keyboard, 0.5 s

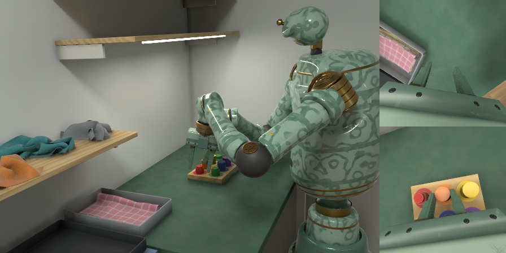R 46 510 1497, -47 86 21, 43 1 90, 34. L 10 428 1180, -21 98 3, 97 21 -12, 51. Base. Camera 579, -1 24 97, 100 5 0

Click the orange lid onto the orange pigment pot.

R> d2 r11 s1 x34
